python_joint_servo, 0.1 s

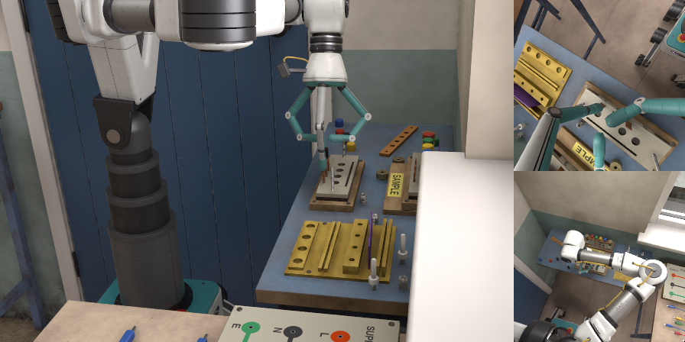R joints 102 37 -102 129 89 -100 1, 469 -158 65, 0 -34 -94, 0 94 -34, 8, tips 0 0 200, 13 8 146, -14 8 146. Torso joints 282. Base. Camera 668 -1287 569, -25 88 -41, 97 25 -7
arm.servo_j([1.783, 0.645, -1.784, 2.245, 1.557, -1.754, 0.017])
arm.gripper.move(0.008)
arm.move_thumb(0.000, 0.000, 0.200)
arm.move_index(0.013, 0.008, 0.146)
arm.move_middle(-0.014, 0.008, 0.146)
torso.move(0.282)
base.move(0.000, 0.000, 0.000)

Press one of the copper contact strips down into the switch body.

arm.servo_j([1.775, 0.645, -1.789, 2.244, 1.545, -1.749, 0.016])
arm.move_index(0.014, 0.008, 0.146)
